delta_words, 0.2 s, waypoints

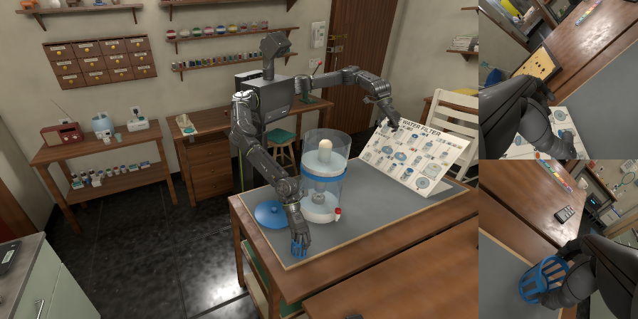R 178 719 601, 0 100 0, 31 0 -95, 54, tips 13 7 104, 20 73 106, 5 74 105, -8 34 52, -17 33 47. L 662 506 1034, -1 100 0, -39 0 92, 34, tips 13 -7 93, 13 -71 93, 5 -37 62, -8 -34 56, -18 -33 50. Base. Camera 1570, -3 52 86, 100 7 0

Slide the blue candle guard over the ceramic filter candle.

R right 7 up 55 away 3 ccw 6 close 15t501515499i499493500m500490499r500500500l500500499 L right 0 open 1t500500500i500500500m500500499r500500499l500500500 B500500500
